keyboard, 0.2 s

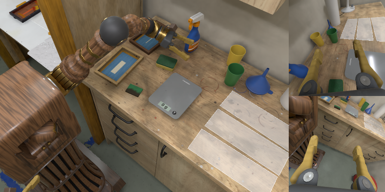R -309 836 201, 48 47 74, 86 -11 -50, 100. L 192 792 779, 88 38 -29, -30 -5 -95, 88. Camera 979, 0 83 56, 100 0 0

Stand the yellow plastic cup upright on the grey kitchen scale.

L> d34 w10 i1 q8
